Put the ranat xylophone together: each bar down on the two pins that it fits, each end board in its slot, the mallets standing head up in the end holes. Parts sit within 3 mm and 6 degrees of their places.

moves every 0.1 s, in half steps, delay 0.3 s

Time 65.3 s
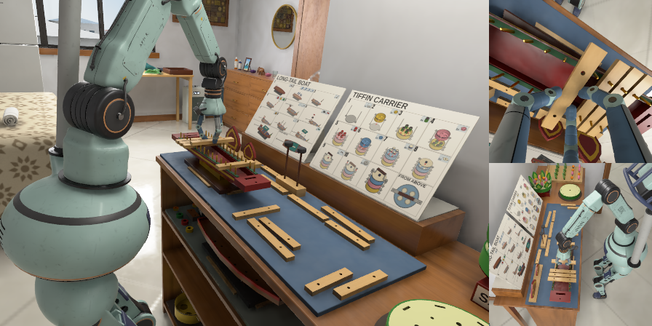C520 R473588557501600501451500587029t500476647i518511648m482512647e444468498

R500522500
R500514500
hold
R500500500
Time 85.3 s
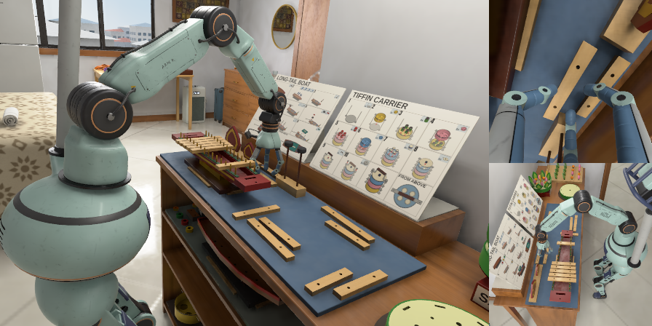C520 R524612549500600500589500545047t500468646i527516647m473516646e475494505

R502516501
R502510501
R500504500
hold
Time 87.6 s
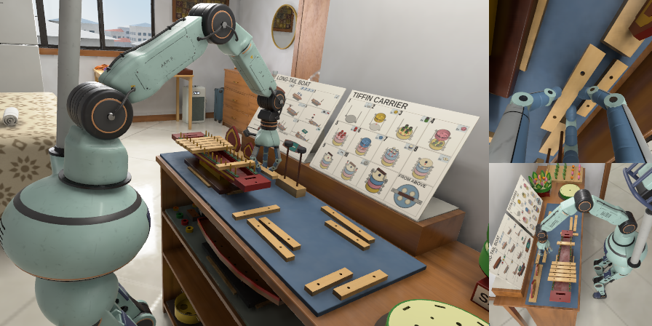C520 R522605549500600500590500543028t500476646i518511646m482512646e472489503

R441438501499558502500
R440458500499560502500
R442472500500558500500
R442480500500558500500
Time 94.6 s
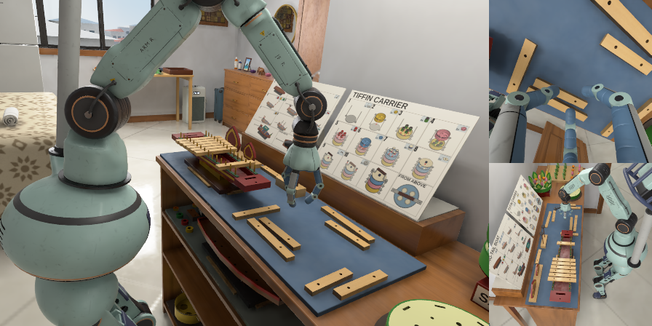C520 R541597454500600501551501414041t500472646i524515647m475514646e478476458

R558518411
R560518412498500499500
R560518412
R558520411498498499500
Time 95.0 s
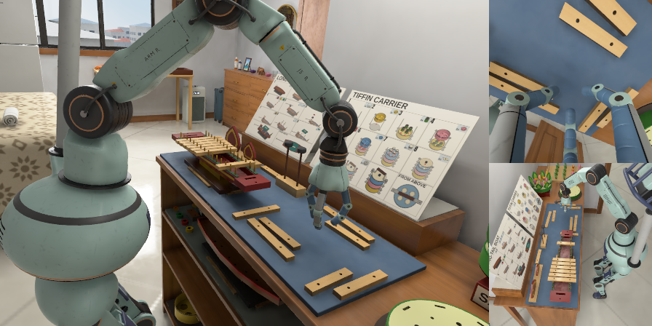C520 R554601434500600501551501414041t500472646i524515647m475514646e487485448

R557526413
R553530418
R539534439498500499500
R522534467
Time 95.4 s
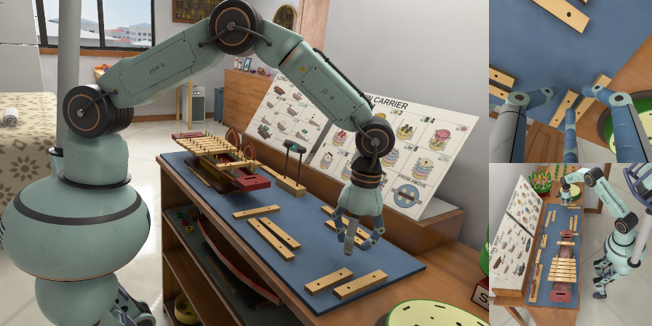C520 R567605415500600501551501414041t500472646i524515647m475514646e495500437

R511522488
hold
hold
hold
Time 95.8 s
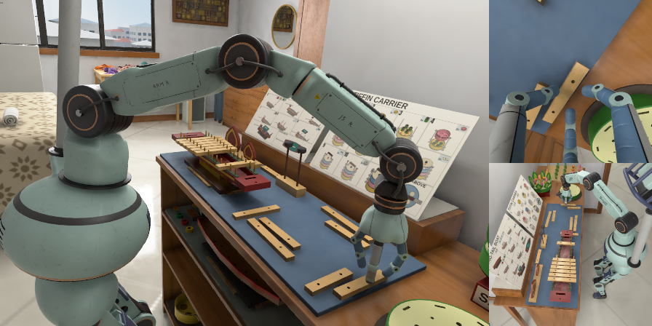C520 R573612406500600500551500414041t500472646i524515647m475514646e500512432

R500500500
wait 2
R499512502t500496500i503501500m497502500
R499522502
R499524502
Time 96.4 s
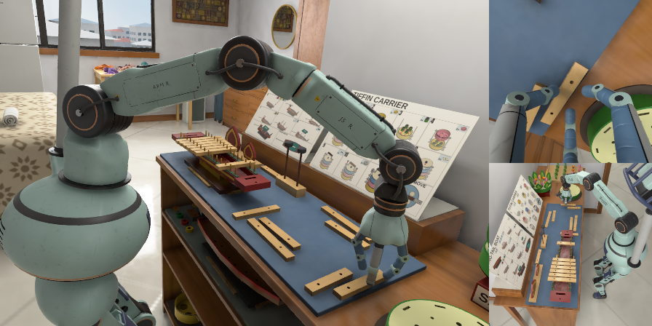C520 R573612406500600500551500414041t500472646i524515647m475514646e500512432

R500518500
R500510500
R500504500
hold
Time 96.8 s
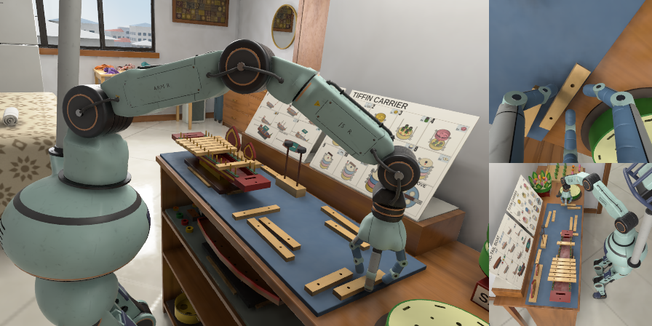C520 R573616406500600500551500414047t500468646i527516647m472516646e500514432

hold
Rt500508500i493496500m508495500
Rt500509500
hold
hold
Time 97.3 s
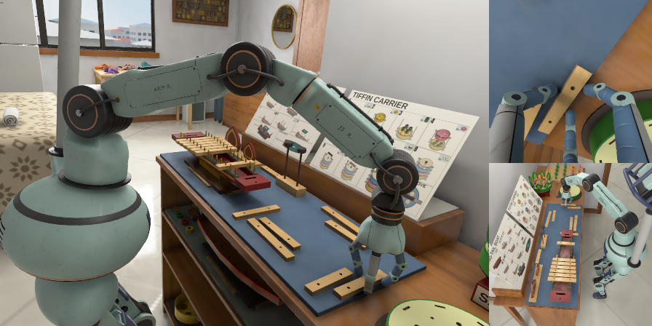C520 R573617406500600500551500414048t500468646i527516647m472516646e500514432

Rt500505500i497498499m503498500
Rt500507500i496496499m504497500
Rt500509500i495495499m505496500
Rt500509498i495494498m505495499
Rt500510496i496493498m504495498
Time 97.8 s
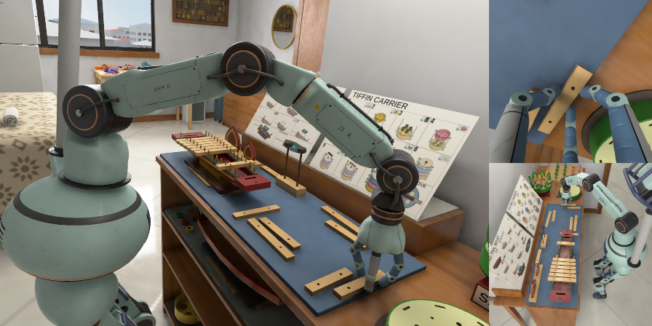C520 R573617406500600500551500414032t500476647i520513647m480512647e500514432

Rt500510494m502494497
hold
hold
R496474507
R490446518
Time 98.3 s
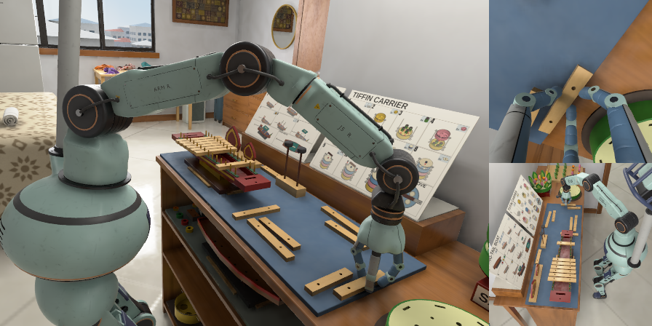C520 R573617406500600500551500414029t500477647i519512647m482512647e500514432

R476436539
R460442562
R453454577
R450468584
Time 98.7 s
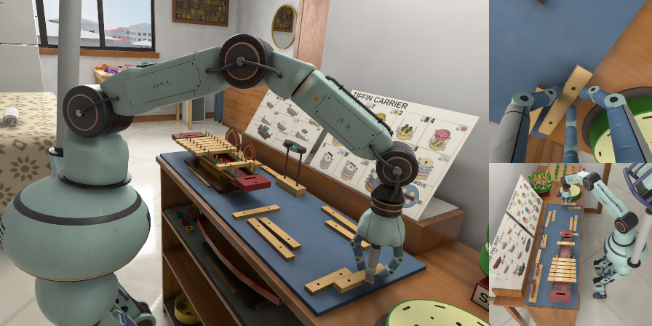C520 R572610409501600500551500414029t500477647i519512647m482512646e497505435

R447476585
R447480585
R447482585
R446482587
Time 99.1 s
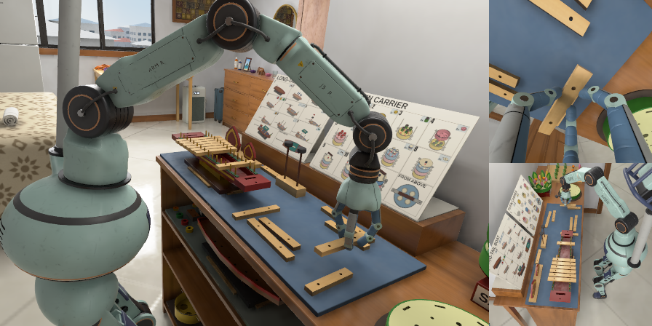C520 R561601426501600500551499414029t500477647i519512647m482512646e489488445

R447480585
R446480587
R449482586
R448482588
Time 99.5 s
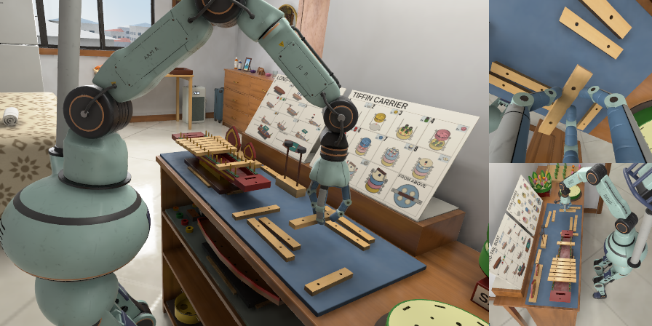C520 R549597444501600500551499414029t500477647i519512647m482512646e480478455

R446480587
R446480587501502503500
R447482585
R448482583
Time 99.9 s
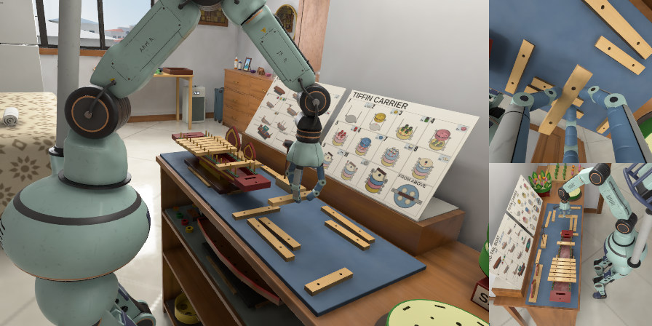C520 R537592463501600500551499414029t500477647i519512647m482512646e471470463

R446480587
R447482585
R449482586
R447482585
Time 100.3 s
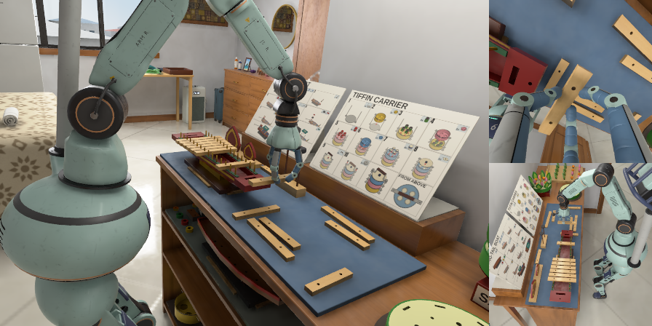C520 R525588482500600499551499414029t500477647i519512647m482512646e462465470

R447480585
R447482585
R446484587
R448488588
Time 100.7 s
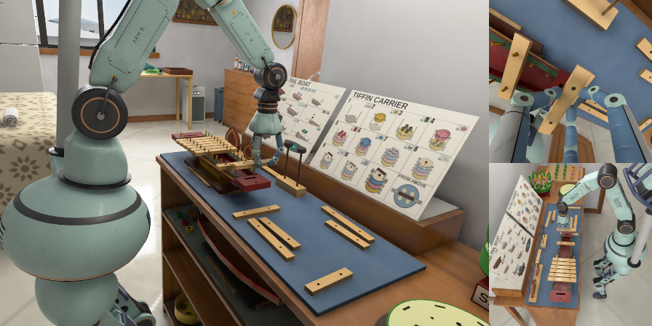C520 R513584501500600499551499414029t500477647i519512647m482512646e454462475

R449494586
R451500580502502501500
R463512557
R480522533
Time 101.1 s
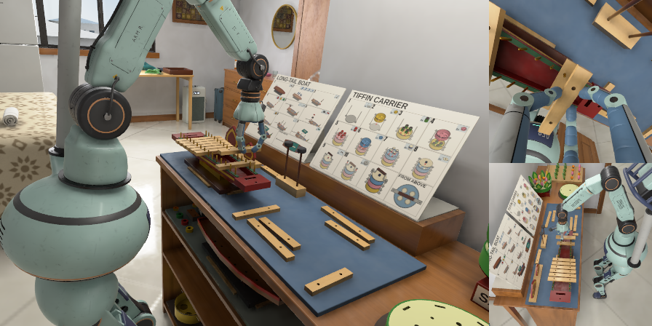C520 R501581520500600499551499414029t500477647i519512647m482512646e449462481

R493518514
R499508504
R500506500
R500506500
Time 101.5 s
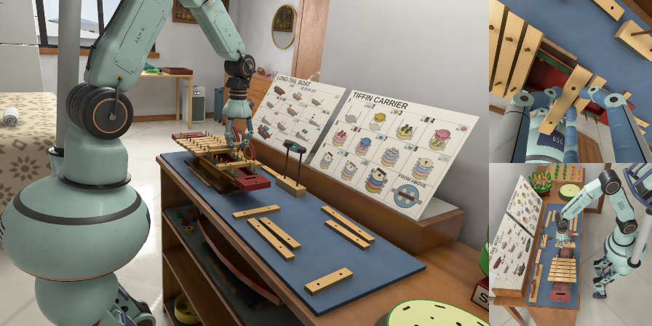C520 R494584531500600499550499413029t500477647i519512647m482512646e449463485

hold
hold
hold
hold
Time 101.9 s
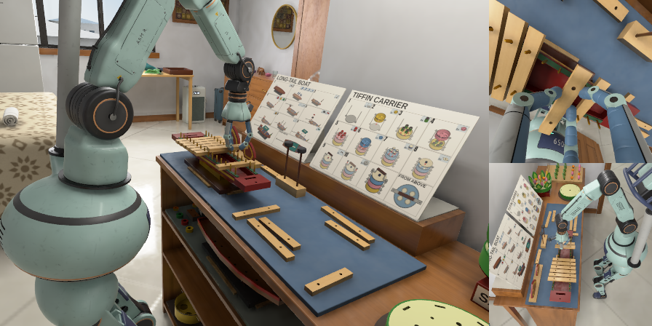C520 R494585531500600500550500413029t500477647i519512647m482512646e450464486

hold
R501504498499500497500
R499510497501500496500
R498514499
R498514499499500497500
R500516500
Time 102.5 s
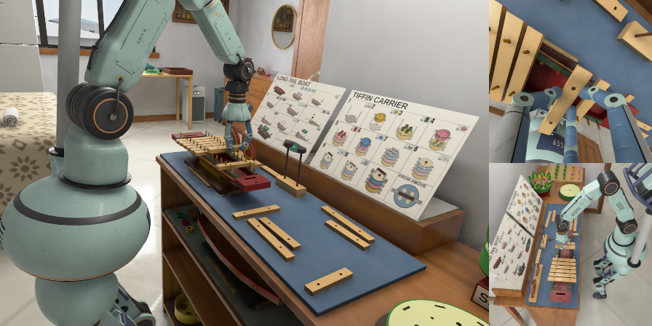C520 R494586531501600500550499413029t500477647i519512647m482512646e450464486

R500516500
R500518500
R500520500
R500524500
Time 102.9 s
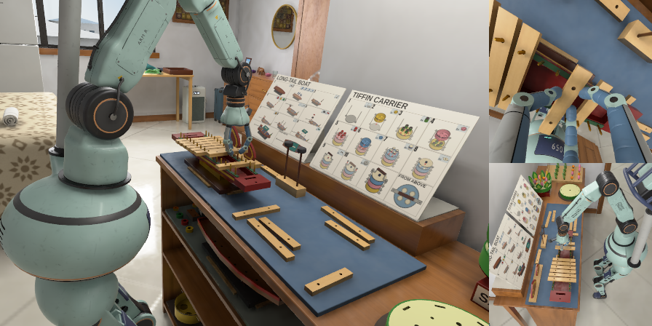C520 R494590531503600500550498413029t500477647i519512647m482512646e451465487

R501524498
R501514498
R500504500
hold
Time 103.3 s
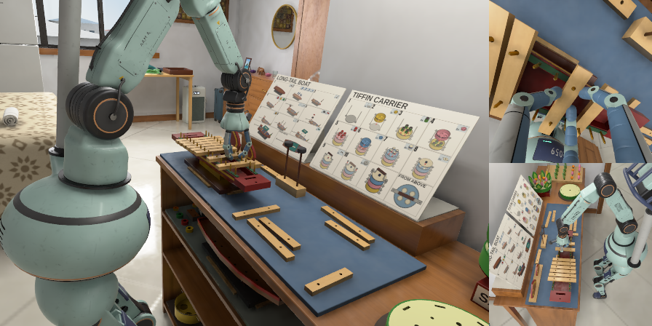C520 R494595531503600500550498413029t500477647i519512647m482512646e453467489

hold
Rt500501500i501500500m499500500
R501500498t500500501i499500500m501500500
Rt500498500i502501500m498501500
Rt500497499i504502500m496502500
R501500498t500492499i509505500m491504500
R501496498t500492499i510505499
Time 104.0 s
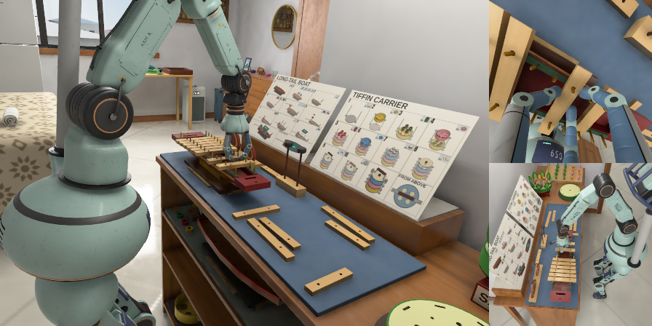C520 R494595531503600500550498413031t500475648i519513647m481513647e453467489

R501482498t500496500i509504499m495502500
R501468498i504502499
R505454486i500499500
R514446468t500501500
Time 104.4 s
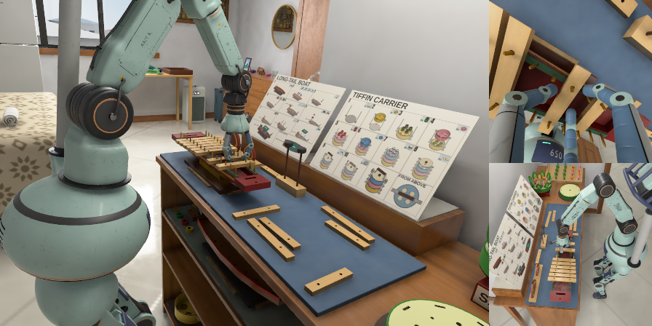C520 R494593530503600500550498413049t500467646i528517646m473516647e453466488

R526460440i498499501
R537480417499498502500
R544498404
R545508405
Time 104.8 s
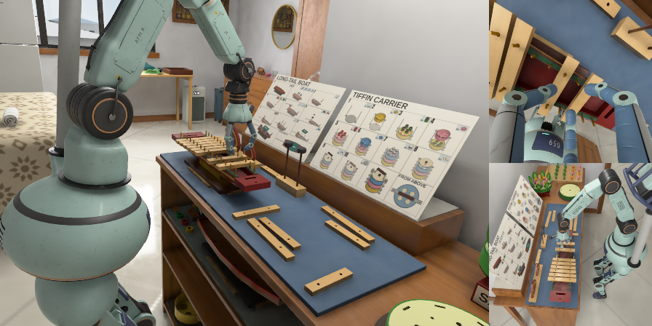C520 R498584523503600500550499413048t500468647i529516646m473516647e449462481

R542514405
R542516405500498500500
R542518405
R542520405
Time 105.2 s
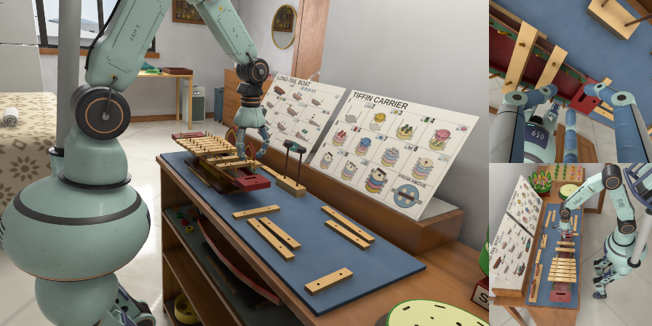C520 R507584502502600500551499414048t500468647i528516647m473516647e451461474

R542520405497498501500
R542520405
R543520408
R542520405
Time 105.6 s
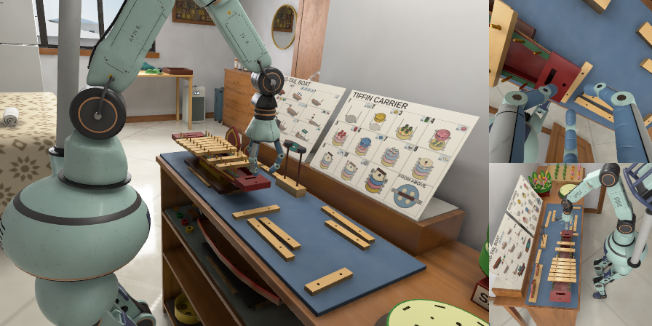C520 R517589481501600501552500415048t500468647i528516647m473516647e458463468

R544520404
R542520405498498499500
R542520405
R542520405
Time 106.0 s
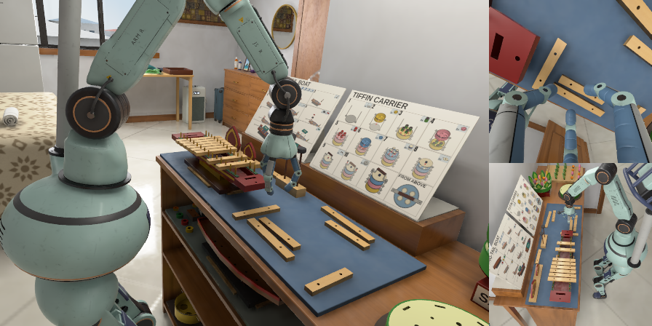C520 R525592464501600501552500415048t500468647i528516647m473516647e464466463

R541518407
R541520407497498501500
R541520407
R541522407
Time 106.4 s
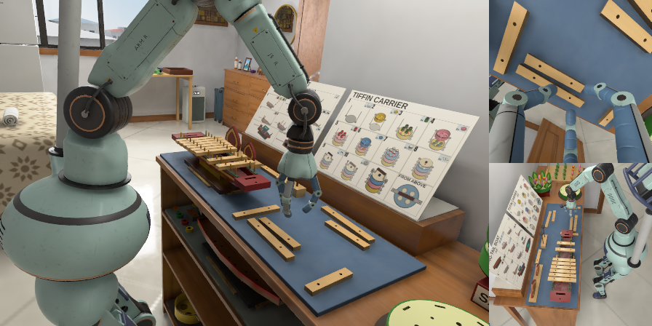C520 R536597440501600501553500415048t500468647i528516647m473516647e475473452

R542526405500500500500
R541528412
R535532420498498499500
R530534431
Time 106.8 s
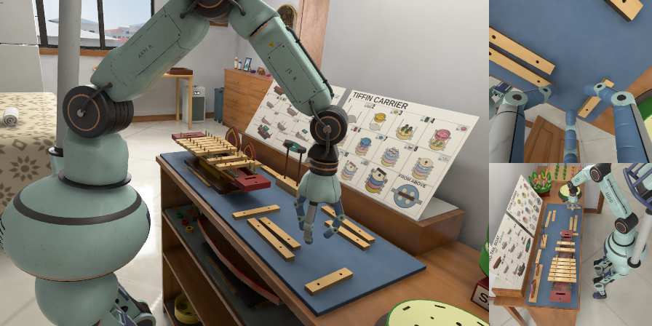C520 R545602419500600501554501416048t500468647i528516647m473516647e483482441

R520536456
R511534481
R503520495
hold
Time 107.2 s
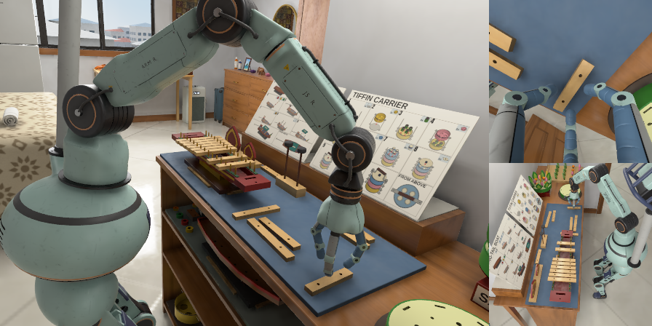C520 R552609405500600500555500416048t500468647i528516647m473516647e490493433

R500500500
hold
R500500500
hold
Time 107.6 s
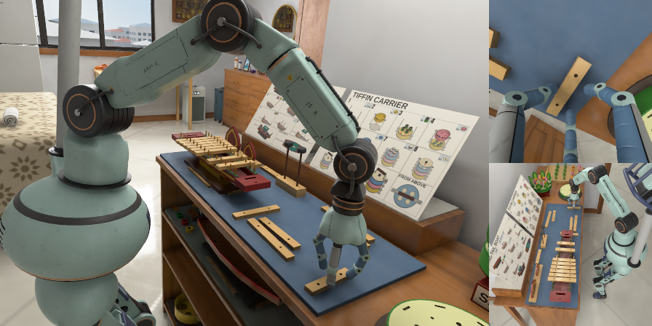C520 R552612404500600500555500416048t500468647i528516647m473516647e491495432

hold
R500510500
R499520502
R499524502
R500520500
R500512500
